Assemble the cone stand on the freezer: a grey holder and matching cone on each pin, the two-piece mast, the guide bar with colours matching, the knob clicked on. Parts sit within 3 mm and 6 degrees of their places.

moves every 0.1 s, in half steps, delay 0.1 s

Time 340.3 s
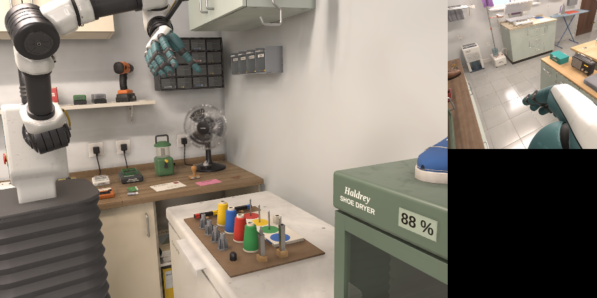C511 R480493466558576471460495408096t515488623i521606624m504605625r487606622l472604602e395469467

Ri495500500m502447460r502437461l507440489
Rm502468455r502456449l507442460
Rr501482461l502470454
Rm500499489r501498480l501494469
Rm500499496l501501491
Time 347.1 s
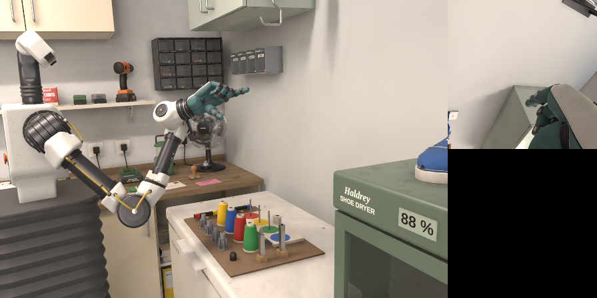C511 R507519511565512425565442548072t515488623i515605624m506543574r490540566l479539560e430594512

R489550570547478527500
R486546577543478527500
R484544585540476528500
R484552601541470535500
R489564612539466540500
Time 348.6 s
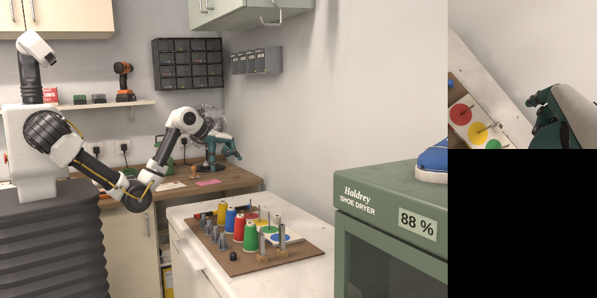C511 R500575569523597496581483556072t515488623i515605624m506543574r490540566l479539560e423593545

R484536519503492521500
R483530517502494519500
R484524515501494516500
R486520511500496513500
R488514507502498510500
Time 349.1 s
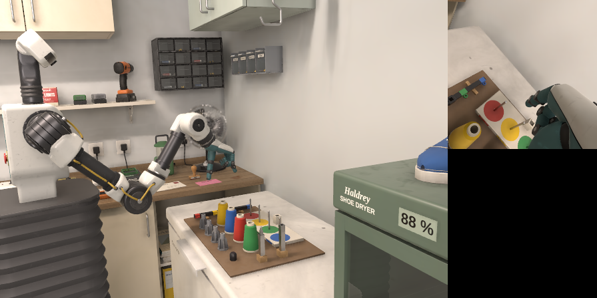C511 R496585574505600499580497560072t515488623i515605624m506543574r490540566l479539560e423593543

R490508507501498507500
R494502504
hold
R497498501500500500500
hold
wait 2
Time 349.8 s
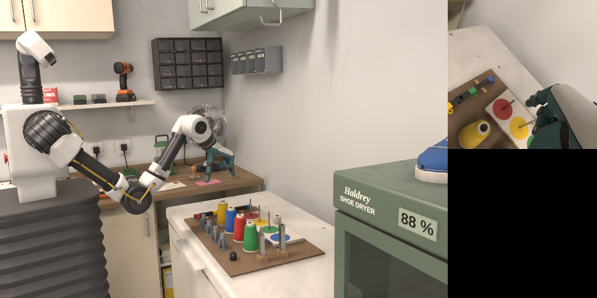C511 R495587575500600500579500561072t515488623i515605624m506543574r490540566l479539560e423593543

hold
R496494500
R495492502
R495492502
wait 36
R493502501499494497500t500504501i500494502
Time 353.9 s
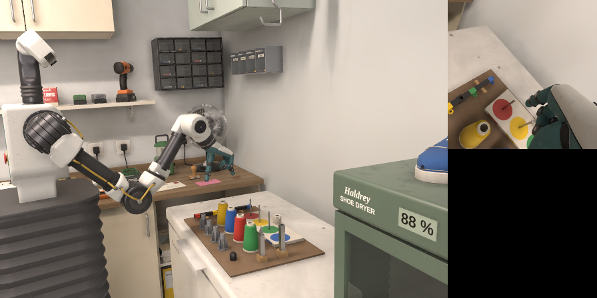C511 R494587575500600500579500561072t515488623i515605624m506543574r490540566l479539560e423593543

R488508501498488495500i500491502
R483516503497482492500t500504501
R480520504496476489500t500507501i500495501r500500499
R479526503496472489500t500524503i500480502m500500498r500500498l500501498
R479526503494472489500t500505500i500497500m500501500r500501500l500501500
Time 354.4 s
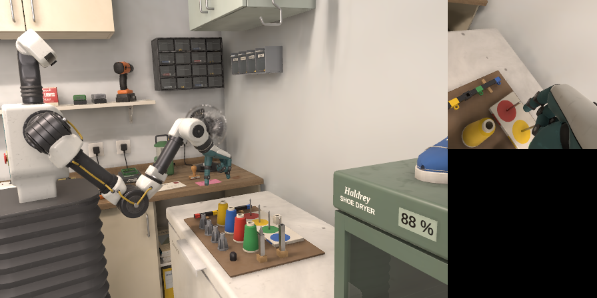C511 R492590575505600498571498570062t515493624i515596626m506543574r490540566l479539560e420597542

R477526502494472489500t500500499r500500501
R476526504494470489500t500499498i500507498m500500501r500500501l500500501
R477526502497470488500t500500499i500501499
R479526503496472489500t500503500i500492500
R477526502494472489500t500505500i500496500
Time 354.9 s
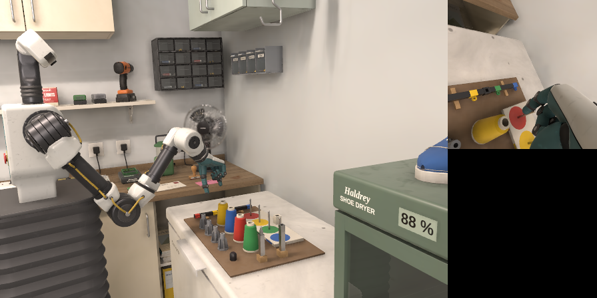C511 R487598576517599497550495586049t515504624i515592626m506544574r490540566l478540560e413602538

R477526502494472489500t500505500i500491500
R477526502495470487500i500497500
R479526501497472488500t500509500i500496500
R477526502496472489500t500504500i500496500
R477526502494472489500t500509500
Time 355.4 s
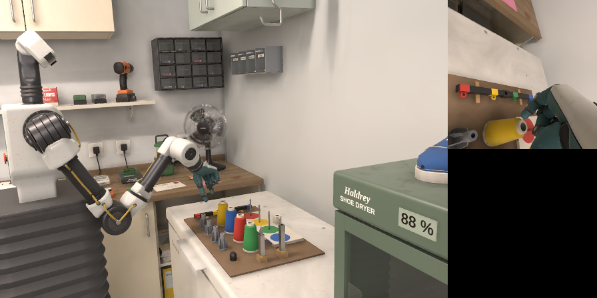C511 R483605576528596498525495597039t515509625i515583626m506543574r490540566l478540560e407607533

R479526503494470489500t500503500i500496500
R479526501494472489500t500508500i500495500
R480526500496472489500t500503500i500495500
R479524501496474489500t500503500i500494500
R484518501497480492500t500501500i500497500
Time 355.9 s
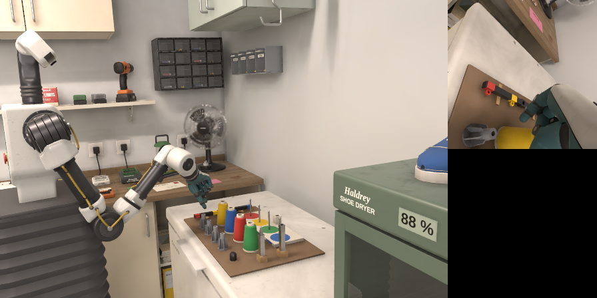C511 R478613577538593502500498600026t515519625i515576626m506543574r490540566l478540560e401610529

R488510503498486495500t501515497i502485497m500500499r500500498l501500499
R493504501t500503500i500498500m500500501r500500499l501500500
Rt501512498i501487497m500500499r500500499l500500499
Rt499495501i498506501m500500501r500500501l500500501
hold
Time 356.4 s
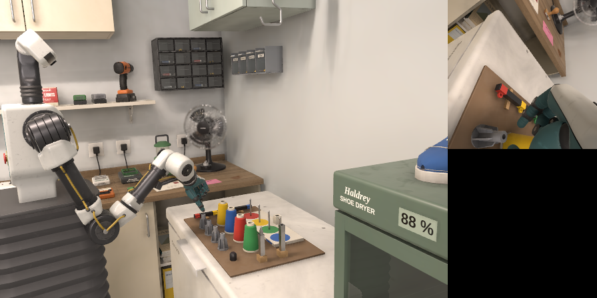C511 R476616577541591505489500599013t516527624i516566625m506543574r490540565l479539559e399611527

Rt499493501i499508501
R499506502t500499500i500501500
R499522502
R499534502t500503500
R499536502t500507499i500495499m500500498r500500498l500500498
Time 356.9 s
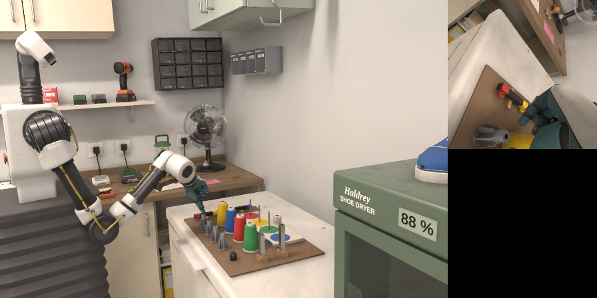C511 R476618577541591505489500599018t515524624i515570625m506543574r490540566l479539560e398611527

R499524502499500497500t500504500i500496500m500501500r500501500l500499500
R497512501t500503500r500500501
Rt500502501i500498501m500500501r500500501
Rt500503500i500496500
Rt500503500i500496500
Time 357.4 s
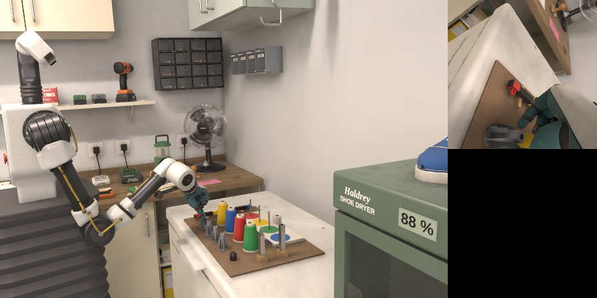C511 R476624577542591505489500599011t515529624i515566625m506544574r490540566l478539560e396612526

Rt500504500i500495500
Ri500495500
Rt500504500i501495500
Rt500501500i500499500
Rt500505498i500495498m500500499r500500499l501501499
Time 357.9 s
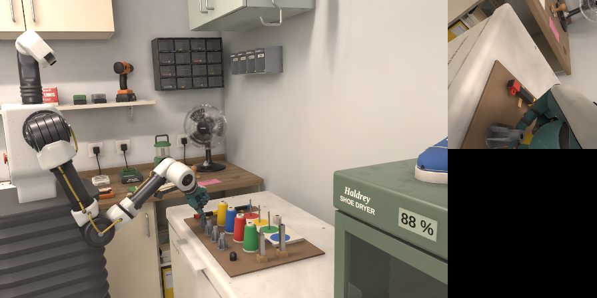C511 R476624577542591505489500599004t515533625i516560626m506543574r490540566l478538560e396612526

Rt501509497i501492497m500500497r500500497l501500497
R499494502
R499474502i501492498m500500497r500500497l501500497
R497446501m500500497r500500497l501500497
R499416502m500500497r500500497
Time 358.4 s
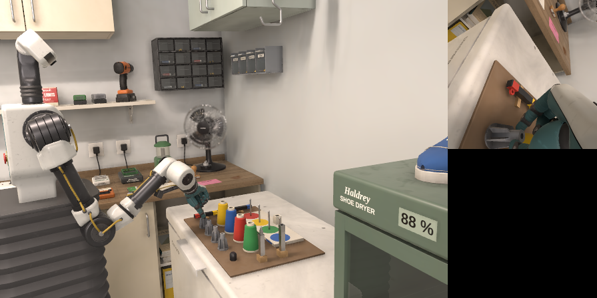C511 R476622577542591505489500599003t515534624i516559625m506544571r490540563l479539557e396612526

R505398503m500500497r500500497l500500498
R528398511m500500497r500500497l500500498
R552412520
R577444529m500500497r500501498l500501498
R592480534
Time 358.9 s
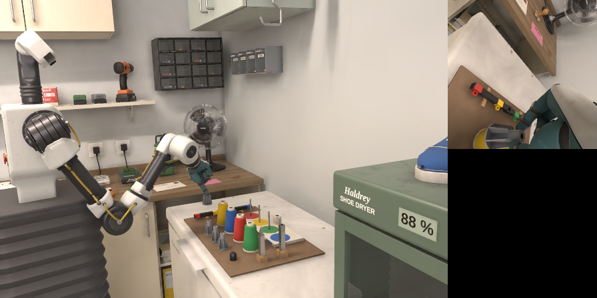C511 R482600579542591505489500599003t515534624i516559626m506544567r491540559l479539553e411605533

R604500538m500500497r499501498
R604508538
R599512538m500501498r499501499l500501499
R596512536501500498500
R575510528
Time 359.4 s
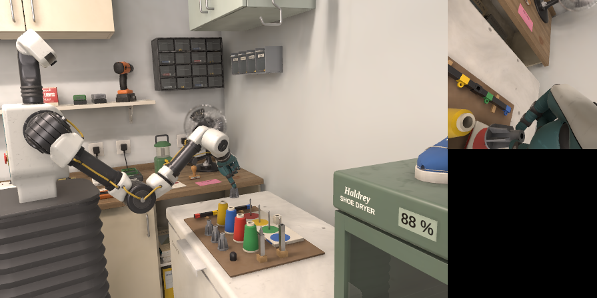C511 R509599588541591504489500599003t515534624i516559626m507544563r490541557l479540552e429590539

R552506520r500502499l500501499
R526502510
hold
hold
hold
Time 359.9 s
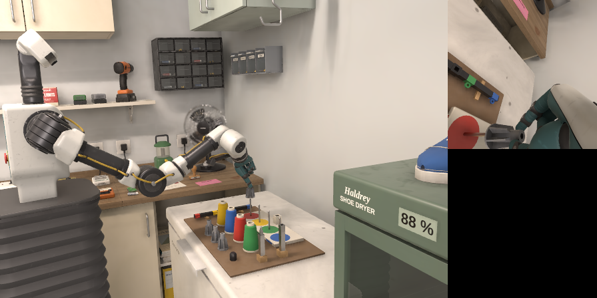C511 R521601593541591505489500599003t515534624i516559626m507545563r490543556l478542550e436579543

hold
R496500503
R497504505
R497506505
R496506503503500499500
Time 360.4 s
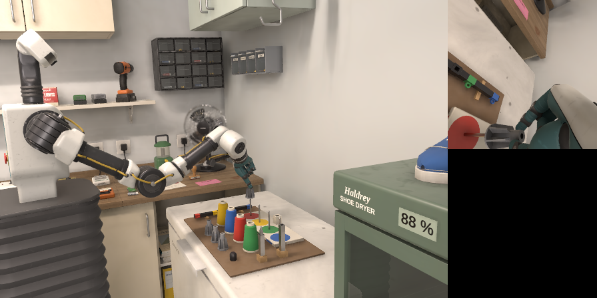C511 R521602593542591505489500599003t515534624i516559626m507545563r490543556l478542550e435580543

R496508500
R496508498
R498504499
hold
R497498501
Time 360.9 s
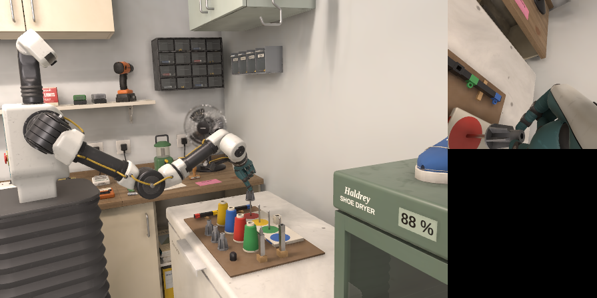C511 R521605593542591506489499599003t515534624i516559626m507545563r490543556l478542550e435581542

hold
hold
R496512500503500499500
R496526498505500498500
R496538498504500500500
R496540498
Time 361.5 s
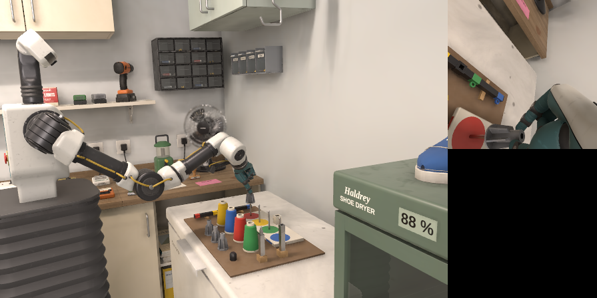C511 R521608593542590507489497599003t515534624i516559626m507545563r490543556l478542550e434583541

R496544500
R497542501
R497534501
R496524500
R496510500
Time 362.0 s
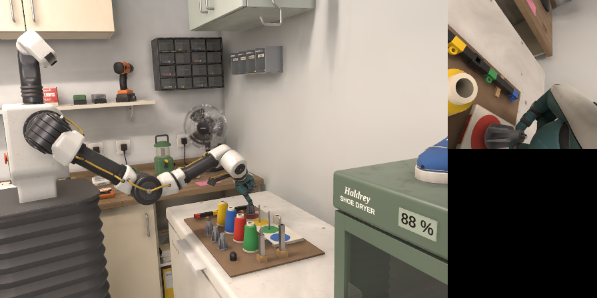C511 R521619593542590508489496599003t515534624i516559626m507545563r490543556l478542550e432585540

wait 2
R497498501t501504499i501496499
Rt501500500i500499500
Rt500498500i500502500
Rt500496500i499504500
Rt500494500i499507500m500500502r500499502l500499501
Rm500497504r500497504l501498505
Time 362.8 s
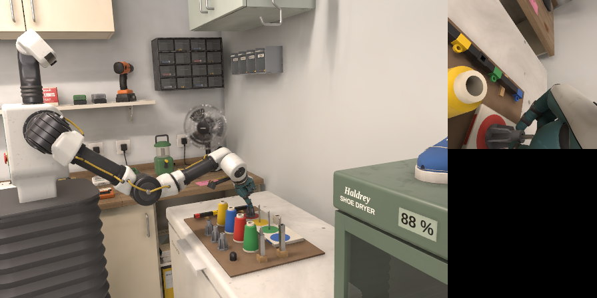C511 R521621593542590508489496599007t515531624i516561626m507545563r490543556l478542550e432586540

Rt500498500i500503500m500500505r500499505l500499504
Rm500500504r500499503l501498504
R497484501t500498500i500502499m500500507r500501504l501499504
R496464500l501499504
R483446490t500495500i500504500m499500505r500501503l500501503
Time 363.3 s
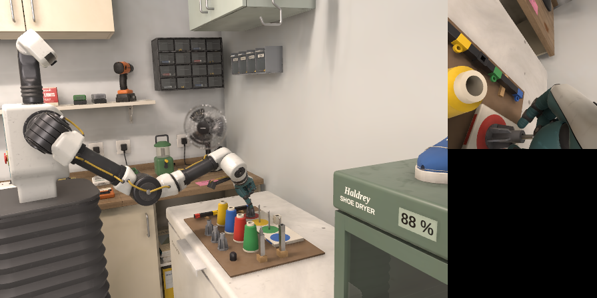C511 R521621593542590508489496599013t515527624i515567626m507544569r490541561l479539556e432586540

R461442471500496500500r500500502l500500502
R440452454498494499500
R426470441497494501500r500499501
R417484437497492501500r500499501
R414488433496492503500
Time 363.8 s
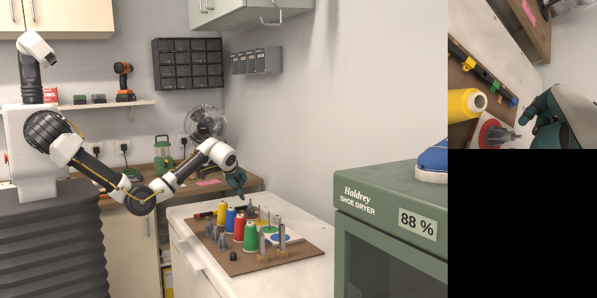C511 R510609584542590509486497599020t515523624i515571626m506544574r490541565l478539559e427593532

R415488436496492503500r500499501
R415490436496492503500
R420502440497492501500
R427520444499492502500
R444536458
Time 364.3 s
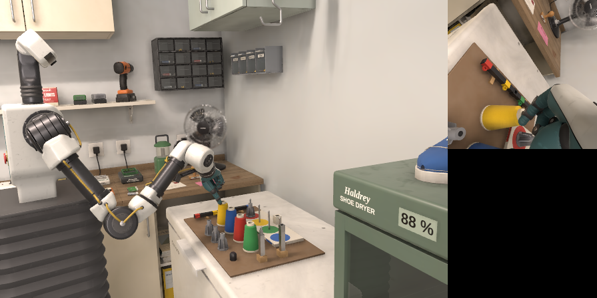C511 R489607568541591509479500598020t515522624i515571626m506544574r490540566l478539560e417603511

R472542480499498502500
R489534495
R496516503
hold
hold
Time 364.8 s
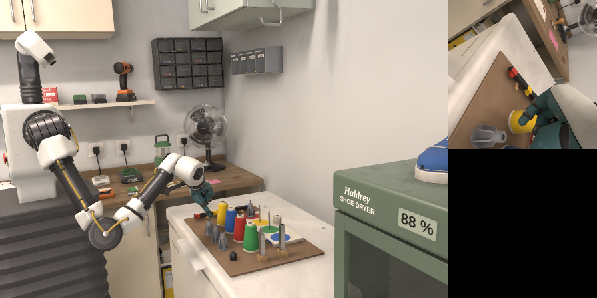C511 R482616562540591510477500597020t515522624i515571626m506544574r490540566l478539560e410606500

hold
R500514500t500503500i500497500
R500530500t501506499i501493499m500500498r500500497l501501498
R500536500t500504500i500496500m500500501r500500499l501500500
R497530501i500496499m501500500
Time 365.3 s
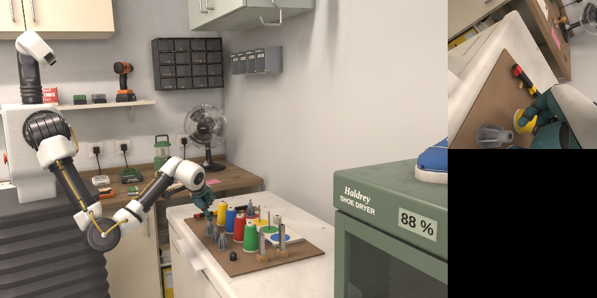C511 R482620562540591510477500597014t515526624i516567625m506543573r490540565l479539559e409607500

R497518501t499501501i499497501m500500501r500500502l500500501
R497508501t500503500i500496500r500500501
Rt500504500i500496500
Rt500505500i500494500
Rt500504500i500495500
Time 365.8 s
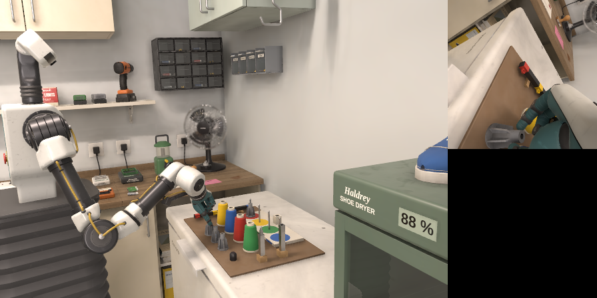C511 R482624562540591510477500597008t515530624i516562625m506543574r490540566l479539559e407608500

Rt500504500i500495500
Rt500501500i500498500
Rt500505499i501494498m500500499r500500499
Rt501509497i502490496m500500497r500500497l500500497
Rl501500497
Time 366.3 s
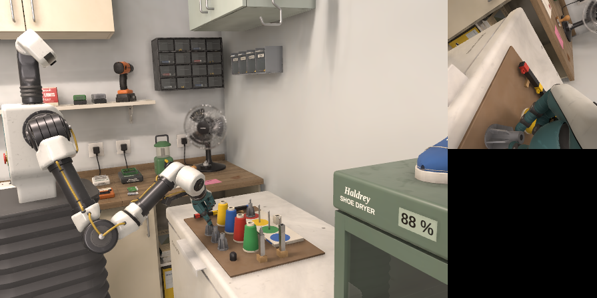C511 R482624562540591510477500597004t515532625i516558626m506543573r490540566l479539559e407608500

Rt501510497i501491497m500500497r500500497
R499484502m500500497r500500497l501501498
R499460502t501509498m500500497l500500498
R499430502m500500497r500500497l500500498
R501406503m500500497r500500497l500500498
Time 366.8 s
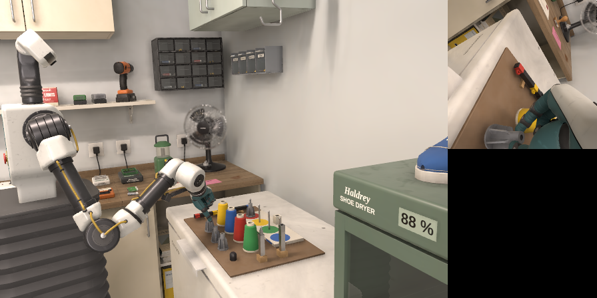C511 R482619562540591510477500597003t515532624i516557625m506544569r490540561l479540555e408607500

R515396505
R540404514t501510497m500500497r500501497l500501498
R567428522
R589462531m500500497l500501498
R600492531
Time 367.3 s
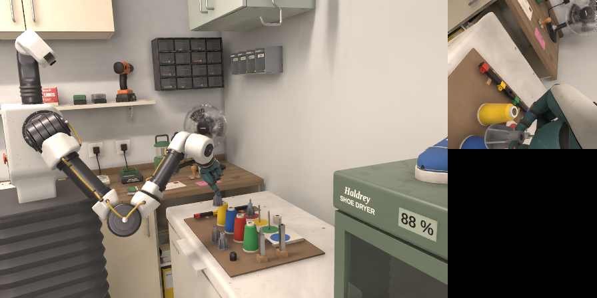C511 R493597565540591510477500597003t515533624i516558625m506544565r490541557l479541552e424599506

R606506532t501509498m500501498r499501499l500501499
R602510532
R598512531
R587510527r500502499
R569508521
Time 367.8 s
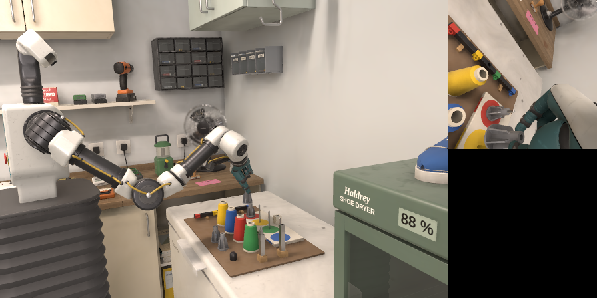C511 R520600573539592510476499597004t515532625i516558625m506545563r490542556l478542551e437585524

R544504514
R519500507
hold
hold
hold
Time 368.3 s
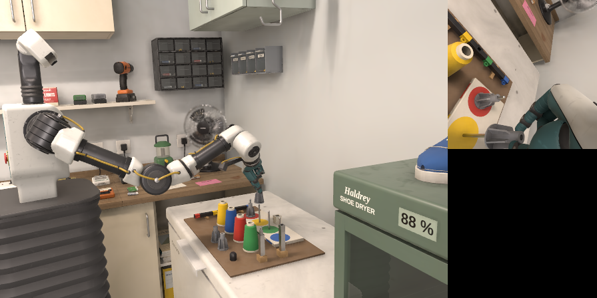C511 R528601575540591510476500597004t515532625i516558625m506545563r490543556l478542551e443575531

hold
R497500501
R497502501
R497504501
R496504503
R496506503
